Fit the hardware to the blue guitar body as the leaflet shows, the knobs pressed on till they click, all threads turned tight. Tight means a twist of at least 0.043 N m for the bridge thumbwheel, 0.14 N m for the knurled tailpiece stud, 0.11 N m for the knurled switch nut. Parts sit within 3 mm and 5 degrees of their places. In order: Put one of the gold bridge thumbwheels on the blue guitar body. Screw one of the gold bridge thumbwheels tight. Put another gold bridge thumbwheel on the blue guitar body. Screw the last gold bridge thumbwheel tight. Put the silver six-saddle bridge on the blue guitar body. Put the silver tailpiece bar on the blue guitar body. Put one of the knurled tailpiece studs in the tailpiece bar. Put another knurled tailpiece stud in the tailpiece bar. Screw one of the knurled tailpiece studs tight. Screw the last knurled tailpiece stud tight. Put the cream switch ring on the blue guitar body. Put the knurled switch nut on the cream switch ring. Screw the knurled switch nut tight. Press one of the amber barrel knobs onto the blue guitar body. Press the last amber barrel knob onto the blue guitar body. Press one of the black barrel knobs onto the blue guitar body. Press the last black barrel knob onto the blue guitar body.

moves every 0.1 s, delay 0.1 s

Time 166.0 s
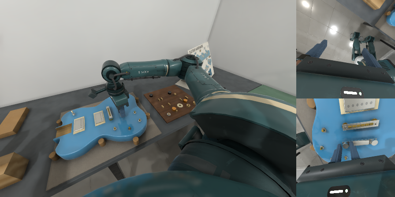C539 R467590332500600500440500580024e540539349 L389523209500600500572500570110e426484145 E457539

R500501500500443500500
R500500500500441500500e501499501
R500500500500441500500
R500500500500440500500
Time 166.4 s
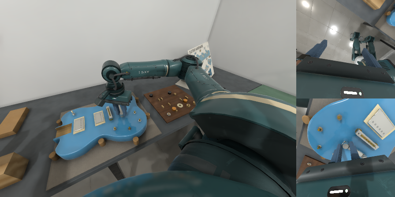C539 R467590332500600500400500509024e540539349 L389523209500600500572500570110e426484145 E457539

R500500500500440500500
R500500500500440501500e501498501
R500500500501441501500
R500500500501440500500
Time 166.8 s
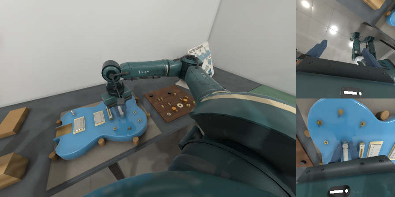C539 R467590332500600500430500429024e541539349 L389523209500600500572500570110e426484145 E457539

R500500500500440500500
R500500500500440500500
R501500500500441500500
R500500500500441500500e500497501
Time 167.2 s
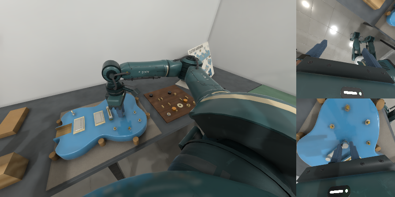C539 R467590332500600500510500400024e541540349 L389523209500600500572500570110e426484145 E457539

R500500500500440500500
R500500500501440500500
R500500500501440500500
R500500500500441500500
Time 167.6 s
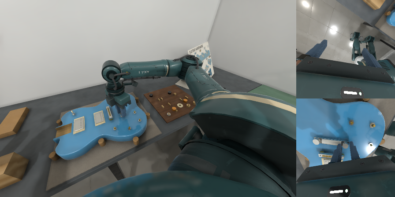C539 R467590332500600500583500444024e541539349 L389523209500600500572500570110e426484145 E457539

R500500500500440500500
R500500500500440500500e501497501
R500500500500441500500
R500500500500441500500
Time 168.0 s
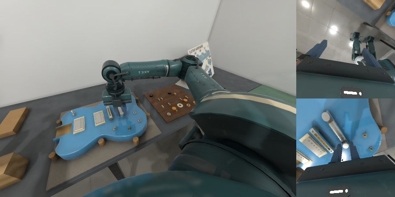C539 R467590332500600500596500528024e541540349 L389523209500600500572500570110e426484145 E457539

R500500500500440500500
R500500500501440500500
R500500500501440500500
R500500500500444500476e499498500
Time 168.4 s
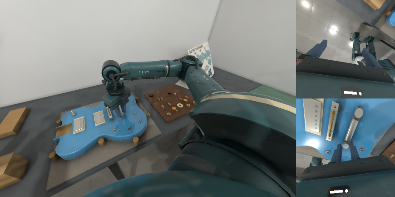C539 R467590332500600500539500592024e541540349 L389522209500600500572500570110e426484145 E457539

R500500500500465500500
hold
R500500499500498500500
R500500499500504500500
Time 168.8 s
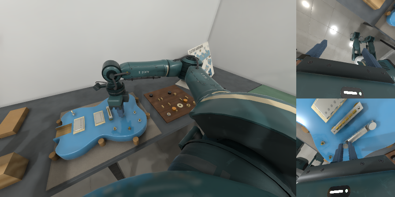C539 R467590332500600500498500600017e541540349 L389523209500600500572500570110e426484145 E457539

R500500499500525500500
R500500499500547500500
R500500499499557500500
R500500499499559500500
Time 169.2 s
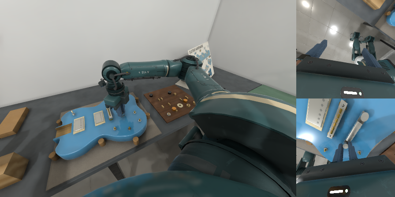C539 R467590332500600500542500591017e541540349 L389523209500600500572500570110e426484145 E457539

R500500499499560500500e500496501
R500500499499560500500
R500500499499560500500
R500500499499560500500
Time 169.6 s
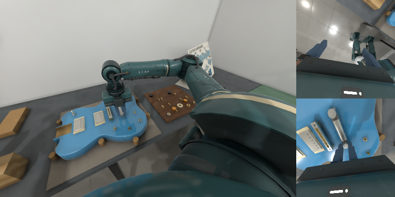C539 R467590332500600500597500526017e541539349 L389523209500600500572500570110e426484145 E457539

R500500499499560500500
R500500499500560500500
R500500499500560500500
R500500499500559500500e501497501
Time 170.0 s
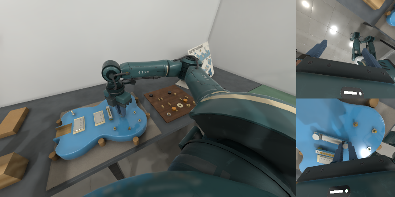C539 R467590332500600500581500441017e541540349 L389523209500600500572500570110e426484145 E457539

R500500499499559501500
R500500499499560501500
R500500499500560500500
R499500499500559499500
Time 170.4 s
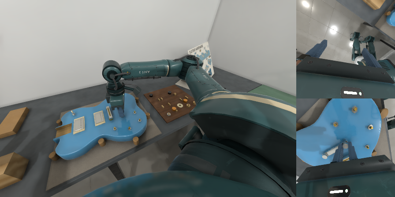C539 R467591332500600500506500400017e541539349 L389523209500600500572500570110e426484145 E457539

R499500499499559500500
R500500500499560501500e501498500
R500500500500560500500
R500499500500560500500
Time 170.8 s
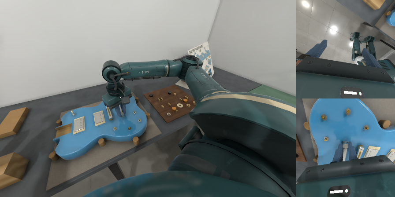C539 R467591332500600500428500431017e541540349 L389523209500600500572500570110e426484145 E457539

R500499500499560500500
R500499500499560500500
R500499500500560500500e500498501
R500499500500559500500
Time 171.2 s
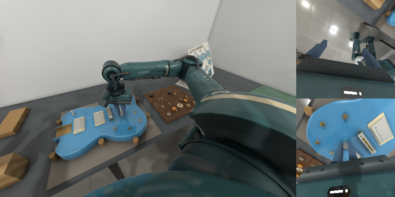C539 R467591332500600500401500512017e541540349 L389523209500600500572500570110e426484145 E457539

R500499500500560500500
R500499500500556500500
R500499500500535500500
R500499500500513500500
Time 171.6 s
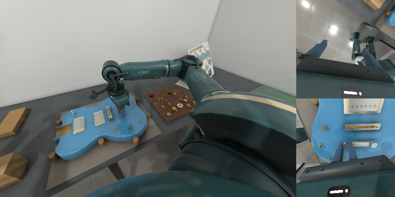C539 R467591332500600500441500581017e541540349 L389523209500600500572500570110e426484145 E457539

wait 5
R500498500
hold
hold
R500498500500500500510
R500498500500500500508
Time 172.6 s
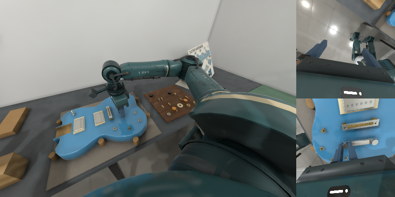C539 R467591332500600500445500583017e541540349 L389523209500600500572500570110e426484145 E457539

hold
hold
R500501500500487500500e500498501
R500501500500465500500
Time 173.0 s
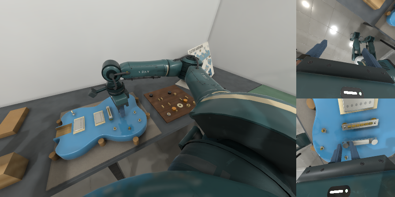C539 R467590332500600500445500584025e541539349 L389523209500600500572500570110e426484145 E457539

R500500500500449500500
R500500500500444500500
R500500500500443500500e500499501
R500500500501443500500
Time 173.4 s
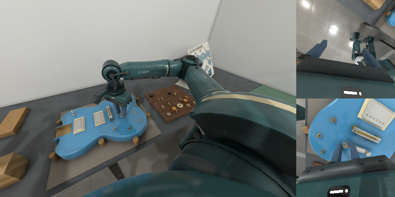C539 R467590332500600500406500533025e541540349 L389523209500600500572500570110e426484145 E457539

R500500500501443500500
R500500500500443500500
R500500500500443500500e500498501
R500500500500443500500
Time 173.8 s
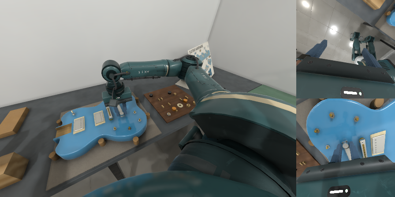C539 R467590332500600500412500452025e541540349 L389523209500600500572500570110e426484145 E457539

R500500500500443500500
R500500500500443500500
R500500500501443501500
R500500500500443501500
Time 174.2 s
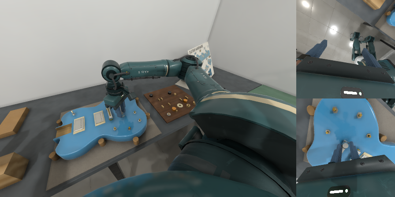C539 R467590332500600500477500403025e540540349 L389523209500600500572500570110e426484145 E457539

R500500500500443500500e500497501
R500500500500443500500
R500500500501443500500
R500500500501443500500
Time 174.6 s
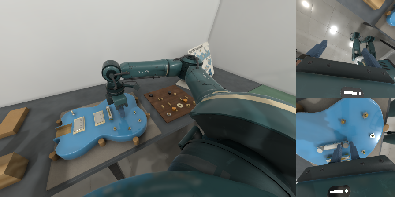C539 R467590332500600500557500418025e541539349 L389523209500600500572500570110e426484145 E457539

R500500500500443500500
R500500500500443500500
R500500500500456500475
R500500500500478500500
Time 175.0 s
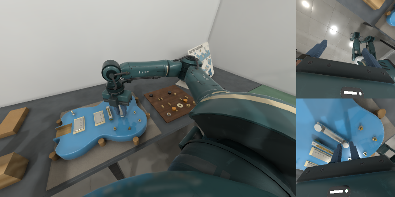C539 R467590332500600500599500488025e541540349 L389523209500600500572500570110e426484145 E457539

hold
hold
hold
hold
R500500500500512500500e500495501
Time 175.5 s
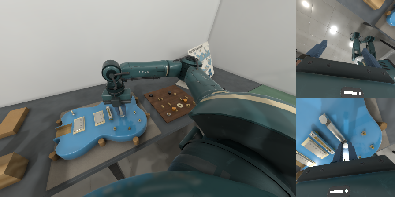C539 R467590332500600500600500508017e540540349 L389523209500600500572500570110e426484145 E457539

R500500500500533500500
R500500500500548500500
R500500500500553500500
R500500500500553500500
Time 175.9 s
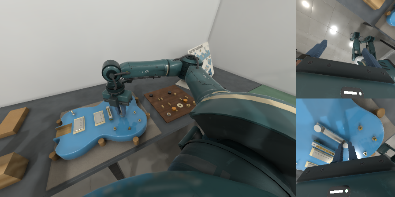C539 R467590332500600500594500467017e541539349 L389523209500600500572500570110e426484145 E457539

R500500500500553500500
R500500500499553500500
R500500500499553500500
R500500500500554500500e500496501
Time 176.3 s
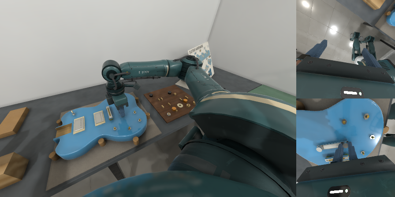C539 R467590332500600500544500410017e541540349 L389523209500600500572500570110e426484145 E457539

R500500500500554500500
R500500500500553500500
R500500500499553500500
R500500500499553500500
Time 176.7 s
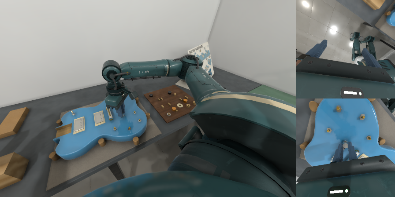C539 R467590332500600500467500406017e541539349 L389523209500600500572500570110e426484145 E457539

R500500500500554500500
R500500500500554500500
R500500500500554500500e499497501
R500500500499553500500
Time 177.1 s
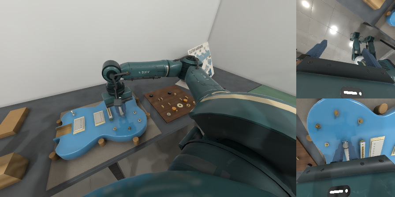C539 R467590332500600500410500457017e541540349 L389523209500600500572500570110e426484145 E457539

R500500500499553500500
R500500500500542500500
R500500500500521500500
hold
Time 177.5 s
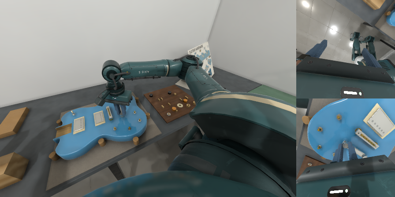C539 R467590332500600500404500527017e541539349 L389523209500600500572500570110e426484145 E457539

R500500500500501500500
R500500500500501500500
hold
hold
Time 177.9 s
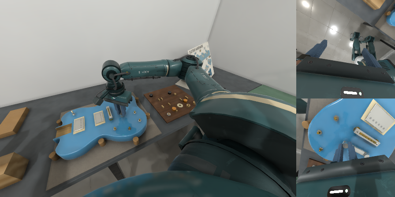C539 R467590332500600500405500532017e541539349 L389523209500600500572500570110e426484145 E457539

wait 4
R500501500500517500500
R500501500500532500500
R500501500500525500500
R500500500500510500500
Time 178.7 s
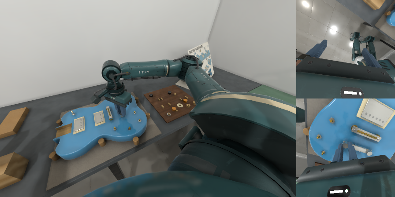C539 R467590332500600500415500553017e541540349 L389523209500600500572500570110e426484145 E457539

hold
hold
R500500500500500500510
R500500500500500500509
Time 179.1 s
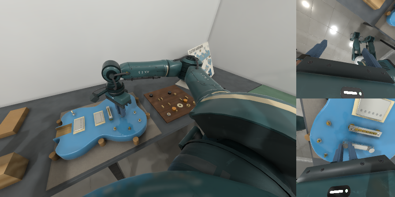C539 R467590332500600500420500560016e541540349 L389523209500600500572500570110e426484145 E457539

hold
hold
R500499500
R500493500
R503486501500499500520
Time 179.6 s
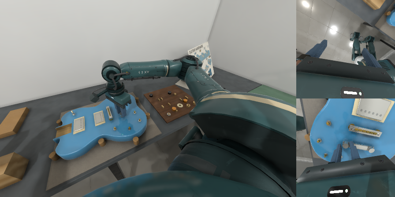C539 R467590332500600500420500560025e540540349 L389523209500600500572500570110e426484145 E457539

R517481506500491500500
R533481512500481500500e535491496
R547488518500470500500e550496492
R555496521500461500500e558501486
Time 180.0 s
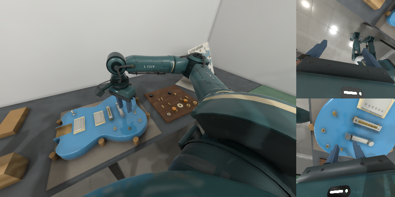C539 R474583335500600500412500548046e548537348 L389523209500600500572500570110e426484145 E457539

R559501522500455500500e561502479
R559501522500452500500
R556500521501452500500
R555500521501452499500
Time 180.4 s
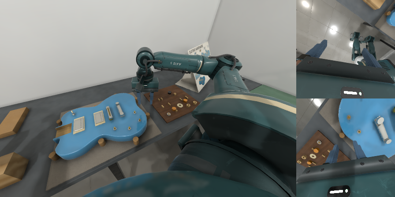C539 R499582344499600500401499488045e574537340 L389523209500600500572500570110e426484145 E457539

R554500520501452499500
R553500520500453499500
R553501520500454500500
R555503521500454500500
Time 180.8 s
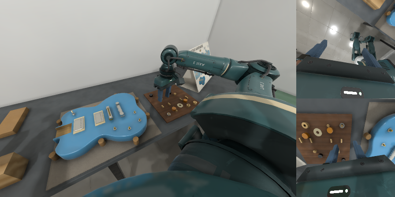C539 R522582353500600500432500427045e592538327 L389522209500600500572500570110e426484146 E457539

R551511520501457500500
R542524516501463499500e517502478
R530528512501471499500
R518522507500481500500
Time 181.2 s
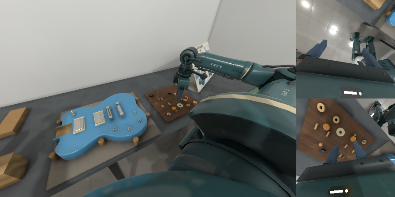C539 R543587361500600500486500401045e602538315 L389522209500600500572500570110e426484146 E457539

R509513503500490500500
R503505501
hold
hold
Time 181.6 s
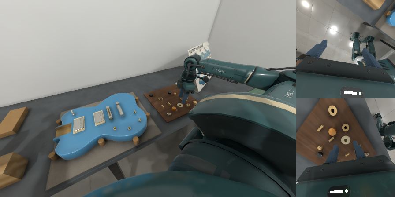C539 R548594363500600500505500400045e604538312 L389522209500600500572500570110e426484146 E457539

R499505500
R499512500
R499519500
R499522500
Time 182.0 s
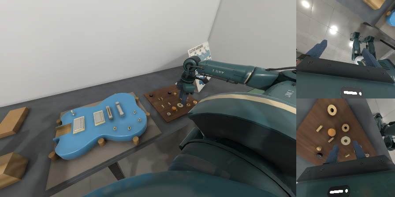C539 R548596363500600500505500400045e604538312 L389522209500600500572500570110e426484146 E457539

R499519500
R500513500
hold
R500502500
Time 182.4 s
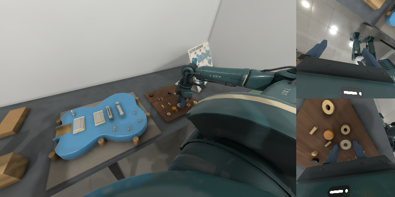C539 R548604363500600500505500400045e603537313 L389522209500600500572500570110e426484146 E457539

hold
R500500500500500500460
R500500500500500500460
R500500500500500500460
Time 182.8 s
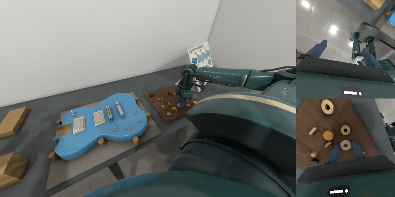C539 R548604363500600500505500400036e603537313 L389522209500600500572500570110e426484146 E457539

hold
hold
hold
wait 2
R500493500
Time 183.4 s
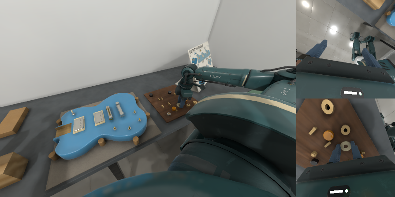C539 R548604363500600500505500400032e603537313 L389522209500600500572500570110e426484146 E457539

R500483500500499500500
R499468500500495500500
R494457499500490500500e500504503
R478457495500484500500
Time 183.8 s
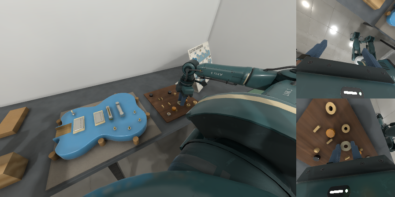C539 R548597363500600500508500400032e604537313 L389522209500600500572500570110e426484146 E457539

R461464492500480499500
R448479490500477499500
R441493489500476500500
R439500488500474500500
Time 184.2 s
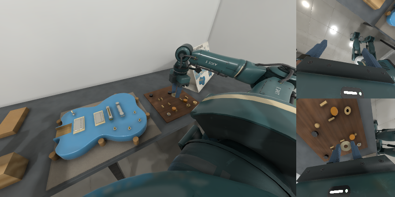C539 R533582360500600500535500406032e597538322 L389523209500600500572500570110e426484146 E457539

R439500489500473500500
R439500489500473501500
R438500489499472501500e451496530 Le499500500
R438500488500471500500
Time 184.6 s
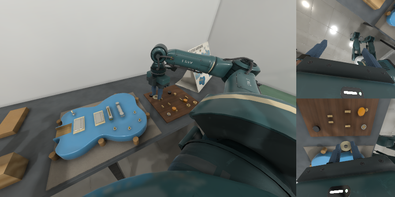C539 R507582355500600500568500427032e579538337 L389523209500600500572500570110e426484145 E457539

R439500488500471500500
R439501488500471501500
R439500489500471501500
R438500489500471501500
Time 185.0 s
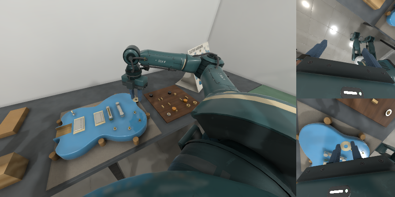C539 R480582350501600500593499463032e555537347 L389523209500600500572500570110e426484145 E457539

R438500488500471501500
R439500488501471501500
R439499489501472501500e439493492
R438499489500473501500 Le501500500
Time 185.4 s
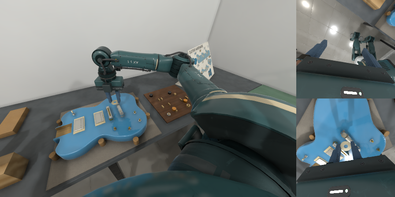C539 R454582344500600500600500506032e529537349 L389523209500600500572500570110e426484145 E457539

R439499489500474501500
R439500489500475501500
R439502489501476500500
R443503490501479501500
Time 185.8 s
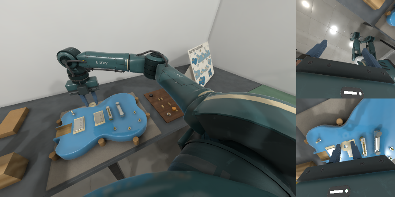C539 R428582339500600499590500544032e502534341 L389523209500600500572500570110e426484145 E457539

R450504491501483501500
R466507495500489501500
R481509498500493501500
R492507501
